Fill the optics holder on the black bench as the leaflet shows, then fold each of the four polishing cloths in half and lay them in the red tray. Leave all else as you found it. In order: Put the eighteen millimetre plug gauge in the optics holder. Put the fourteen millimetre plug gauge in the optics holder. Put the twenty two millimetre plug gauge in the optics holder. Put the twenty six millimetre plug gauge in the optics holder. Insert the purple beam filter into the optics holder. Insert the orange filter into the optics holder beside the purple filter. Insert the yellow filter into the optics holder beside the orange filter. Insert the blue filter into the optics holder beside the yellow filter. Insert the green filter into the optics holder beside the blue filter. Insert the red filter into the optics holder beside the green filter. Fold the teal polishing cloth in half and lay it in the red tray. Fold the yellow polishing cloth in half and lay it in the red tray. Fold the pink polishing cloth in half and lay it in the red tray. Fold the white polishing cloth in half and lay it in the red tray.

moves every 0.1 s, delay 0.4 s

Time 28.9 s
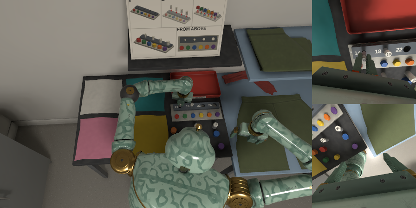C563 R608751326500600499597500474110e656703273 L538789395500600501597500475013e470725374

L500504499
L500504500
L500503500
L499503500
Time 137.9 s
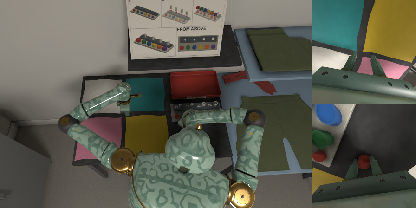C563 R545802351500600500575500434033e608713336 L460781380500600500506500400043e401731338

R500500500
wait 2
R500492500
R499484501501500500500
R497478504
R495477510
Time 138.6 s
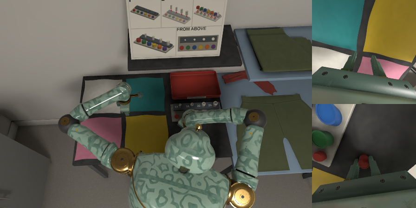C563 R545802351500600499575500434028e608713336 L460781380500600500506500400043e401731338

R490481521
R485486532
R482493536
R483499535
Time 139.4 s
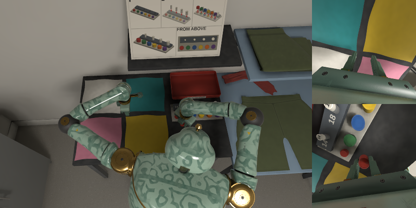C563 R539791364500600500575500434028e601709337 L460781380500600500506500400043e401731338

R497503506
hold
hold
hold
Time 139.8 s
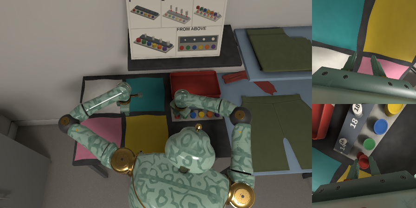C563 R534793375500600500575500434028e593715340 L460781380500600500506500400043e401731338

R500501500
R500503500
R500504499
R500505499
R500505499
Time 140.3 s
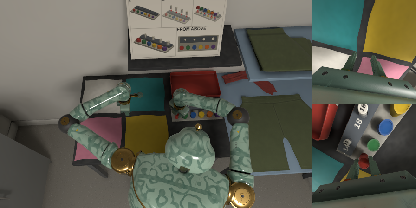C563 R533794377500600500575500434028e592716340 L460781380500600500506500400043e401731338

R500505500
R500504500
R500505499
hold
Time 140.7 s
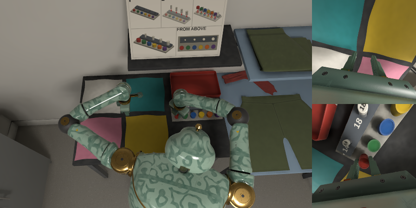C563 R533796377500600500575500434028e592717340 L460781380500600500506500400043e401731338

R500503499500500500496
R500503499500500500508
hold
hold
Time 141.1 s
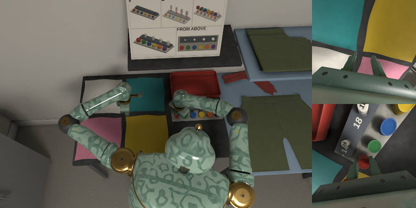C563 R533797377500600500575500433030e592718341 L460781380500600500506500400043e401731337

R500501500
hold
hold
hold
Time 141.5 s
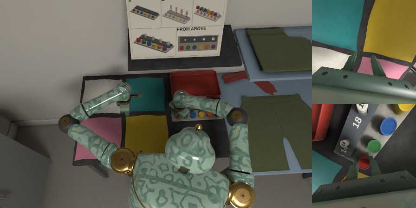C563 R533798377500600501575501433030e592718341 L460781380500600500506500400043e401731338

R500499499500500500510
R500499499500500500503
R500500500
R500501500
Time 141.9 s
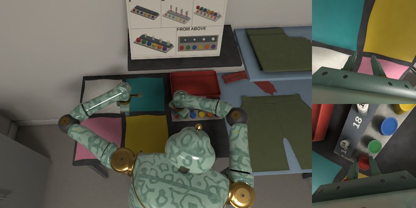C563 R533798377500600500575500433029e591719341 L460781380500600500506500400043e401731338

hold
R500501499
R500501499
R500501499500500500497
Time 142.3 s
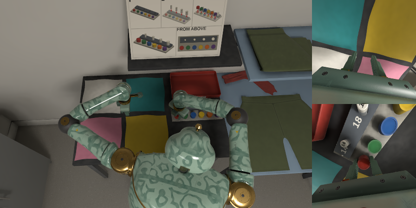C563 R533798377500600500575500433033e591719341 L460781380500600500506500400043e401731338

hold
hold
hold
hold
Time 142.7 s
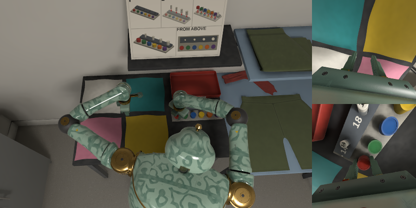C563 R533799377500600500575500433033e591719341 L460781380500600500506500400043e401731337

R500500499500500500495
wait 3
R500501499
R500503499
R500504499
R500505499
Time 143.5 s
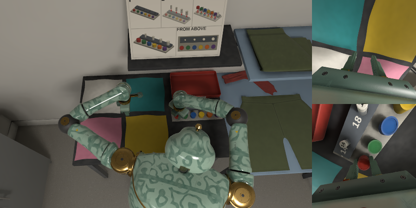C563 R533799377500600500574500433031e591719341 L460781380500600500506500400043e401731338

R500506499
R500507499
hold
hold
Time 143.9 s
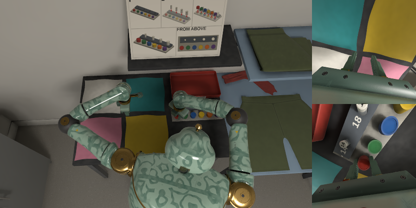C563 R533799377500600501574500433031e591719341 L460781380500600500506500400043e401731337

hold
hold
R500502499500500500511
R500499499
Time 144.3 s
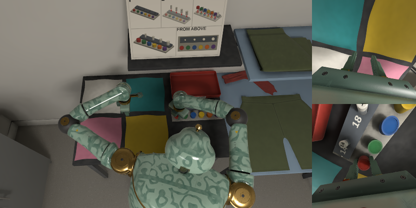C563 R533799377500600501574501433031e591720341 L460781380500600500506500400043e401731338

R500492500
R500484500500499501500
R500481500
R500483500
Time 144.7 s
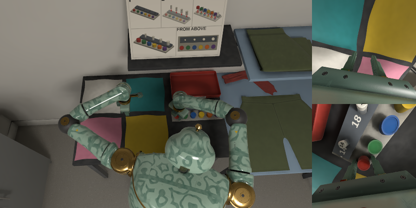C563 R532800377500600500574500433042e591720341 L460781380500600500506500400043e401731338

R500489499
hold
hold
hold
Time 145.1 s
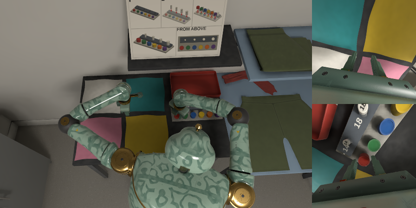C563 R533794377499600500575501434042e592717340 L460781380500600500506500400043e401731337

R500500500499500500477
hold
hold
hold
hold
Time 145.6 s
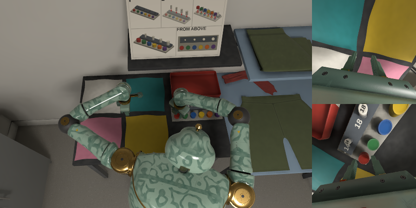C563 R533792377500600500575501433042e592715340 L460781380500600500506500400043e401731337

hold
R500500500
R500502500
R500504499
R500505499
R500505499
R501506500
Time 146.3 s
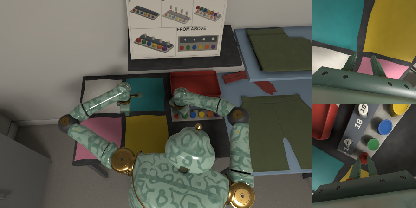C563 R533792377499600499575500433019e592716340 L460781380500600500506500400043e401731338

R501507500
R500507500
R500507500
R501509500
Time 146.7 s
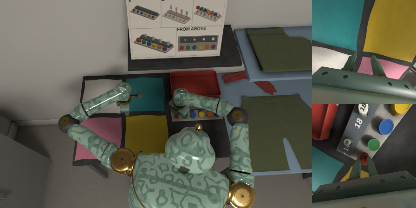C563 R532794377499600500575500433019e592717340 L460781380500600500506500400043e401731337

R501510500
hold
hold
R501505499
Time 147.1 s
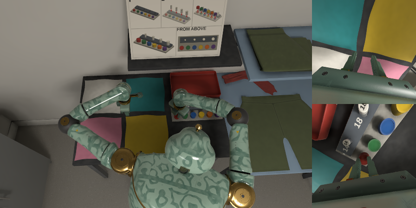C563 R532795377499600499575500433019e591718341 L460781380500600500506500400043e401731337

R501500499501500500504
R501491499
R500481499501499500507
R500475499500496499500
R500477499500493499503
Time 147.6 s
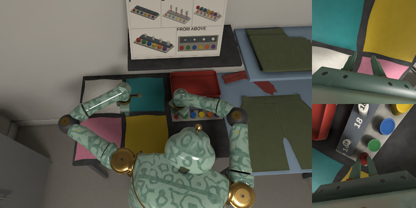C563 R532795377500600499575500433020e591718341 L460781380500600500506500400043e401731338

R501483498500488500500
R502488495500483500503
R503492492500481500500
R503493491500481500500
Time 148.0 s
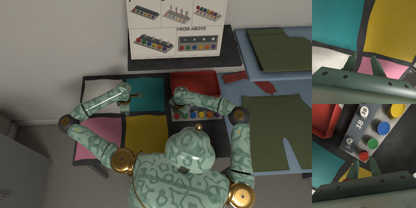C563 R533788377500600500577500436033e592714340 L460781380500600500506500400043e401731338

R504494490500481500500
R505494489500481499504
R505495489500481499500
R505496489499481500500
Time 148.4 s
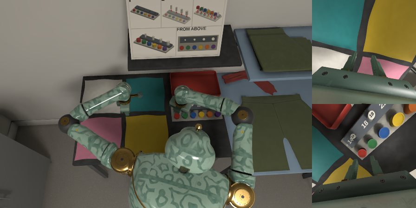C563 R534783375500600501590500456036e595712339 L460781380500600500506500400043e401731337

R505497490499481500500
R505498491500481500504
R504498492500481500500
R504499493500481499500
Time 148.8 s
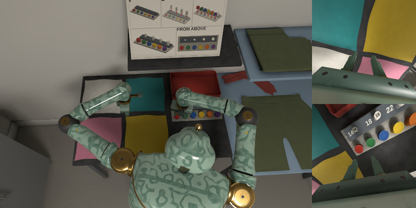C563 R535781371500600501599500483040e599712338 L460781380500600500506500400043e401731337

R503499496500481499500
R502500498500481500503
R502500500499481500500
R503500500500481500500
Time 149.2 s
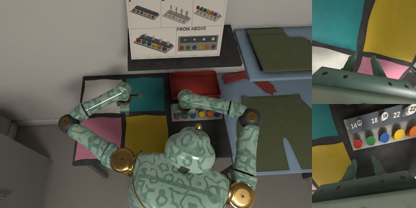C563 R537780367500600501599500511044e603714338 L460781380500600500506500400043e401731337

R502499500500481500500
R502500500500481500503
R502500501500481499500
R502500501500481499500
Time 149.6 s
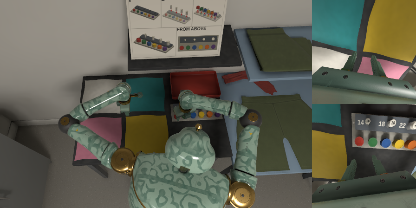C563 R538780367500600500594500535047e605717338 L460781380500600500506500400043e401731337

R501499501500481500500
R501499502500481500503
R501500503500481500500
R501500504500481500500
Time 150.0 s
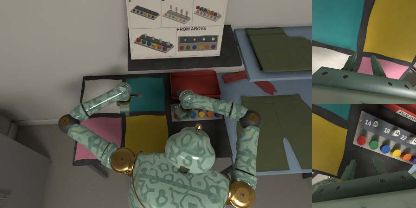C563 R539780367500600500578500562050e606720338 L460781380500600500506500400043e401731337

R501500504500481500500
R501500505500481500500
R501499505500483499500
R501499505500485499503
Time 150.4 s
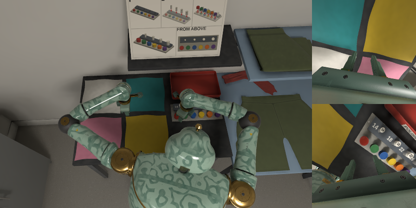C563 R540780368499600500558500582053e607723338 L460781380500600500506500400043e401731337

R500499504500488500500
R500500503501492500500
hold
hold
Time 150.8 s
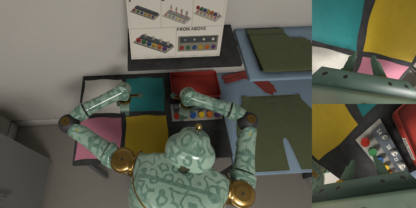C563 R540780371500600500535500594053e606726339 L460781380500600500506500400043e401731338

hold
R501499499 L501500500
R503499498 L504500500500501500500 B500501502
R506500497500501500500 L507499500 B500502505
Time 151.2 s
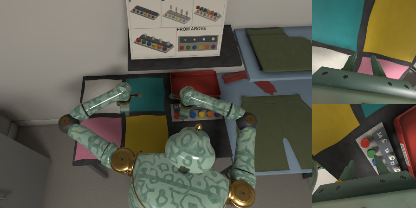C563 R540780372500600500525500597056e606728339 L460781380500600500506500400043e401731338

R509500497500502500500 L509499501500502500500 B501502508
R511499496500502500500 L511499502500502500500 B501503510
R514499495500503500500 L515500502500502500500 B501504513
R516500494499503500500 L517500502500503500500 B501505515
R519500493499503500500e519503493 L519500503500504500500 B502505517
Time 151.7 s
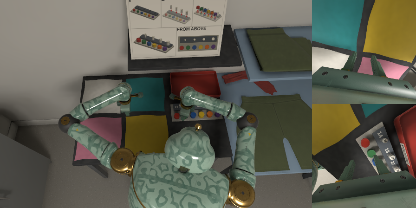C563 R540780372500600500525500597056e606727340 L460781380500600500505500400043e401731338

R521500493500504500500 L522499504500504500500 B502505518
R523499493500505500500 L525499503500504500500 B502506520
R524499492500504500500 L526499503500504500500 B502507522
R525499491500504500500 L526500504500504499500 B502507523
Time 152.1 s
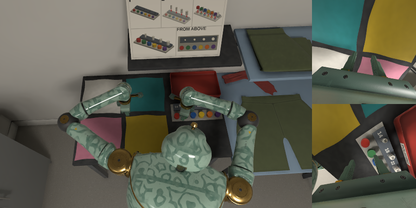C563 R540780372500600501526500597056e607727342 L460781380500600500506500400043e400731340

R526500491500505500500 L527500504500505499500 B502507524
R527500490500505500500 L529499504500505500500 B502507524
R527499490500505500500 L529499504501505500500 B502508524
R527499491499505500500 L528500504501505500500 B502507524
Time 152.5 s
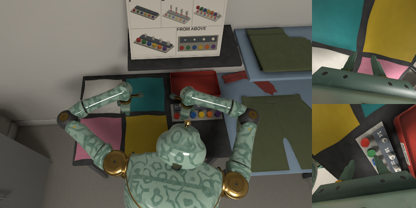C563 R541780372499600500526500597056e609727345 L460781380499600500505500400043e399730343

R526499491499505500500 L527499504500505500500 B502507524
R526500491500504499500 L527499504500504500500 B502507524
R525500492500504499500 L527499504500504499500 B502507522
R522500492500504500500 L524500504500504499500 B502506521
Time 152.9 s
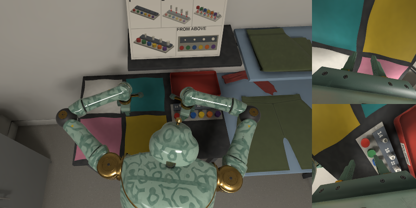C563 R541780372499600501526500597056e610727348 L460781380499600500505500400043e398730345

R521499492500504500500 L523499503500504500500 B502506519
R520499493500504500500e518503488 L521499503501504500500 B502506518
R518499494499503500500 L518499503501504500500 B502505516
R515500495499503500500 L515500502 B501504514
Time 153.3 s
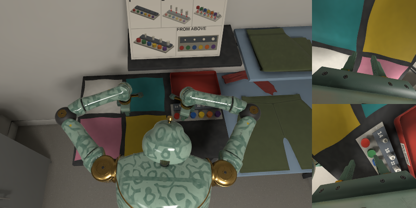C563 R541780372500600500525500597056e611726350 L460781380500600500506500400043e397729346

R512500496 L513499501500502500500 B501503511
R509500496500502500500 L510499501 B501503509
R507499497 L507499501500501500500 B501502506
L504500501500501500500 B500501504
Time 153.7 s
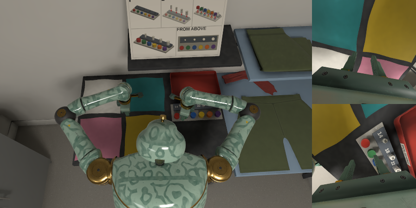C563 R540780372499600500525500597056e611727352 L460781380500600500505500400043e396729346

R502499499
hold
hold
R493501502500499500500 L500501504500500500503
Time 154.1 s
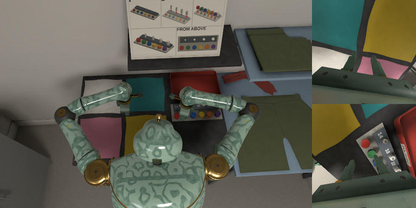C563 R540780372499600500525500597056e611727352 L460781380499600500506500400043e396729346

R484502504500497500500 L500502508500500500507
R474505508500495500500 L500504514
R467507512500494500500 L499505519500500500504
R464508516501493499500 L499506522
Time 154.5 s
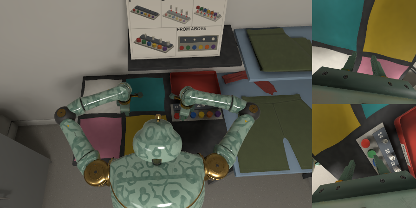C563 R540780372499600500525500597056e611727352 L460781380499600500505500400043e396729346

R465508519501492499500 L500507523
R470508522501492500500 L500507524
R476508524501493501500 L500507524501500499500
R481508527501494501500 L499507523
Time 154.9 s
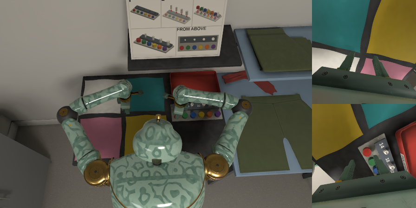C563 R531782375499600499519501598056e602728358 L460783385499600500505500400054e398730348

R482508529501495500500 L499508523
R484509533500496500500 L499507524
R485509536500496500500 L499508523
R487508539501496500500 L499508523
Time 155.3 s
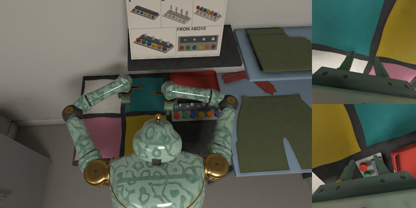C563 R518786384500600500508500600056e588732364 L459786395500600499505499400054e403733351

R489508540502496500500 L499508523
R492508540502496501500 L499507522
R494507537501496501500 L500506519
R497505529501497500500 L500504514
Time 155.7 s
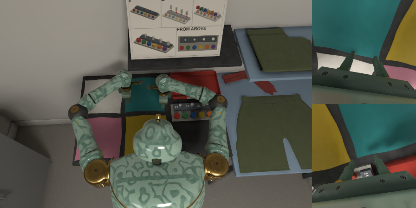C563 R511790397500600499502501600056e577736367 L459789405500600500505500400054e408737354

R499503519 L500502508
R500501509501499500500 L500501503
L500500501
hold
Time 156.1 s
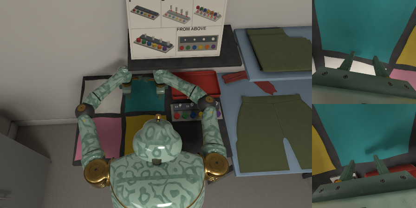C563 R507793413500600499496501600056e563740368 L458793415500600499505499400054e415739356

hold
R501502500 L501501500
R501505500 L501504502
R500509499 L501509503500499500500
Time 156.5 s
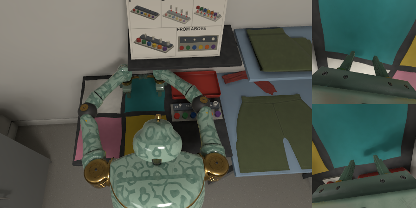C563 R506795418500600500494500600056e558740368 L458794417500600500505500400054e418740357

R500512499 L501511503
R500513499 L501512501
R500512499 L500511501
R500509500 L500509500
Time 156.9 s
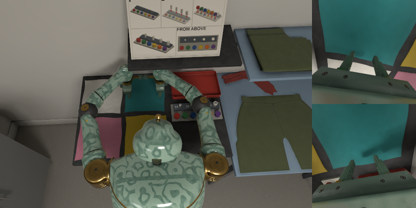C563 R506796419500600500494500600056e558741368 L458795418500600500505500400054e418740357

R500505500 L500505500
L501502499
R500500499
hold
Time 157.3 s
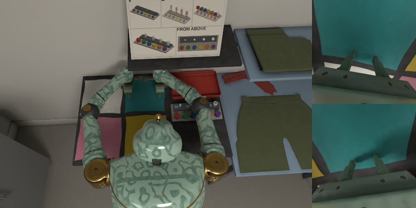C563 R506802418500600500494500600056e558744368 L459800419500600500506500400054e420743357

hold
hold
hold
L499499499
hold
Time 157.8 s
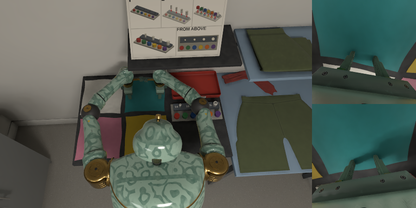C563 R506803419500600500494500600056e558745367 L459801418500600500506500400054e420744357

hold
hold
R500500499 L500500499
R500501499 L500501499
R500502499 L500502499
R500502500 L500502500
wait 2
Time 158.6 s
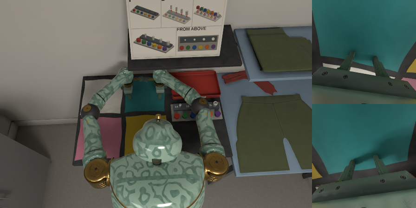C563 R506803419500600500494500600056e558745367 L459802418500600500506500400054e420744357

R500502500501500500490 L500502500500500500493
R500502500501501500490
R501502500
R501502501500500500503
